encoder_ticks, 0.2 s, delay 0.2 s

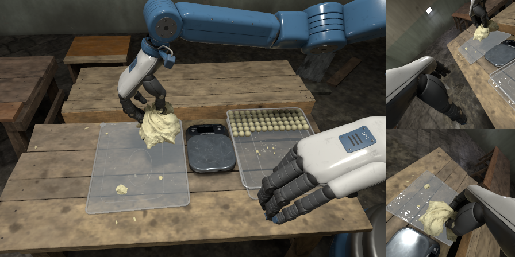R joints 56 26 -34 60 40 -83 9, 912 -353 151, -30 -3 -95, 95 5 -30, 12, tips 23 56 172, 29 88 177, 5 92 177, -18 113 172, -39 92 155. L joints 72 27 -85 125 38 -99 91, 602 -19 237, 0 0 -100, -100 0 0, 136, tips 21 16 175, 30 -149 177, 6 -149 178, -18 -150 173, -40 -147 146. Torso joints 178. Camera 842 261 694, -5 -71 -70, -100 6 1
2684,2347,1659,2730,2499,1100,2151,12,23,56,172,29,88,177,5,92,177,-18,113,172,-39,92,155,2872,2354,1082,3466,2479,923,3084,136,21,16,175,30,-149,177,6,-149,178,-18,-150,173,-40,-147,146,178

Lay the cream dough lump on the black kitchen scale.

2612,2405,1661,2928,2546,957,2243,0,25,74,165,29,74,173,6,82,174,-18,106,172,-39,90,155,2871,2354,1082,3466,2478,923,3084,136,21,16,175,30,-149,177,6,-149,178,-18,-150,173,-40,-147,146,178
